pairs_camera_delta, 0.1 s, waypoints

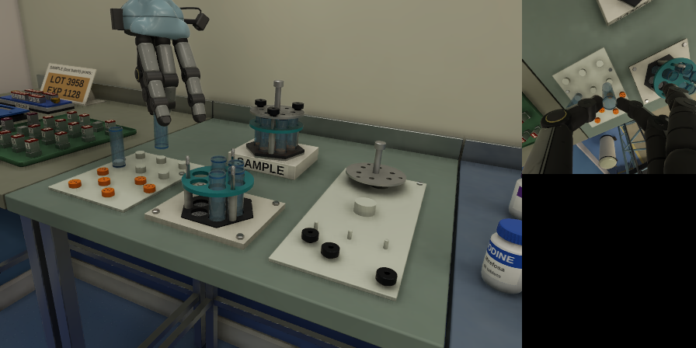R -179 -122 691, -2 95 33, 56 28 -78, 19, tips 0 -21 175, 30 97 176, 0 21 177, -30 102 174. Camera 295, 4 -93 -37

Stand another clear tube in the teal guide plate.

position x=+46 y=+13 z=-59 rotation rx=+0.0 ry=-11.5 rz=-5.3 grip=-14 thumb thumb_x=+0 thumb_y=+11 thumb_z=-4 index index_x=+0 index_y=+0 index_z=+0 middle middle_x=+0 middle_y=-16 middle_z=-6 ring ring_x=+0 ring_y=+6 ring_z=-4
